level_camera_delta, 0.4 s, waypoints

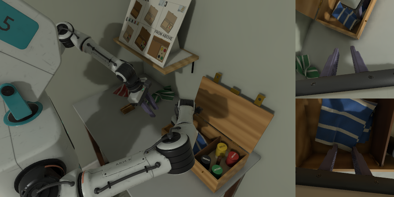R 118 780 560, -1 100 0, 46 0 -89, 42. L -6 658 687, 42 91 4, -37 21 -91, 35. Base. Camera 818, -4 64 77, 100 5 0

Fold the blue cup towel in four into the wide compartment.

R499516500498499502500
